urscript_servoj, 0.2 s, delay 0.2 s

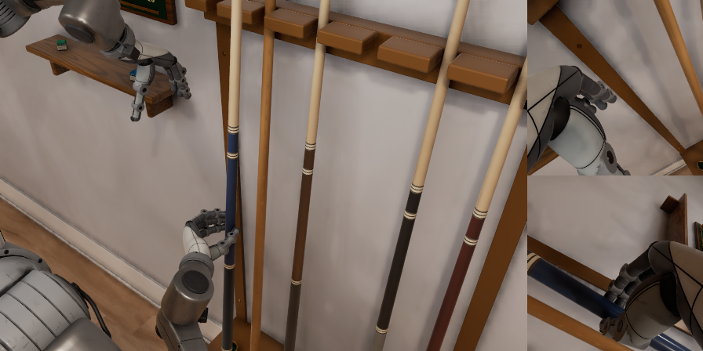R joints 7 47 -47 135 -28 -36 -20, 532 -147 869, 98 -9 -16, 9 100 1, 17, tips 16 33 134, 25 67 136, 8 66 139, -12 66 132. L joints 108 45 -61 104 -99 99 -99, 520 -3 1133, 0 0 -100, -100 0 0, 104, tips 9 10 133, 25 -112 135, 6 -113 135, -11 -113 131. Torso joints 613. Camera -60 -709 1625, 63 49 -60, 61 -79 -1
servoj([0.1302, 0.8261, -0.8182, 2.3613, -0.4924, -0.6239, -0.3490]) # right
rq_move(212) # right
set_thumb([0.016, 0.033, 0.134]) # right
set_index([0.025, 0.067, 0.136]) # right
set_middle([0.008, 0.066, 0.139]) # right
set_ring([-0.012, 0.066, 0.132]) # right
servoj([1.8774, 0.7828, -1.0634, 1.8154, -1.7346, 1.7351, -1.7337]) # left
rq_move(0) # left
set_thumb([0.009, 0.010, 0.133]) # left
set_index([0.025, -0.112, 0.135]) # left
set_middle([0.006, -0.113, 0.135]) # left
set_ring([-0.011, -0.113, 0.131]) # left
set_torso([0.613])

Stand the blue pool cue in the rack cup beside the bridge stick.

servoj([0.3015, 0.6661, -0.9334, 2.2791, -0.4609, -0.7608, -0.3963]) # right
rq_move(249) # right
set_thumb([0.021, 0.058, 0.125]) # right
set_index([0.024, 0.055, 0.132]) # right
set_middle([0.007, 0.059, 0.137]) # right
set_ring([-0.011, 0.061, 0.130]) # right
servoj([1.8778, 0.7823, -1.0630, 1.8167, -1.7343, 1.7353, -1.7317]) # left
